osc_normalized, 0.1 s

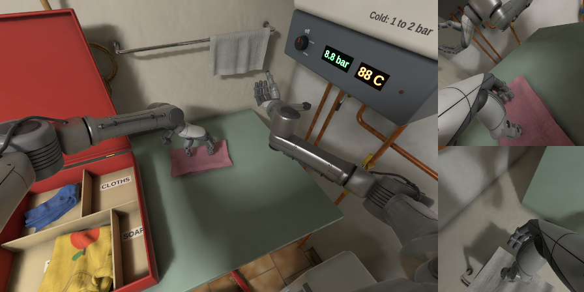R 802 -338 267, 85 -2 53, 53 -1 -85, 49, tips 13 18 134, 25 84 135, 7 83 135, -11 84 131. L 684 -51 42, 0 -3 -100, -4 100 -3, 60, tips 12 -13 134, 25 -89 136, 6 -89 135, -11 -90 131. Base. Head -12 46. Camera 136 -18 647, 68 -14 -72, -20 -98 0

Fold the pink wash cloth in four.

[0.000, 0.000, 0.000, 0.000, 0.000, 0.000, 0.05, 0.000, 0.000, 0.000, 0.000, 0.000, 0.000, 0.000, 0.000, 0.000, 0.000, 0.000, 0.000, 0.000, 0.000, -0.031, 0.000, 0.000, 0.000, -0.16, 0.000, 0.000, 0.000, 0.000, 0.000, 0.000, 0.000, 0.000, 0.000, 0.000, 0.000, 0.000, 0.000, 0.000, 0.000, 0.000, 0.000]
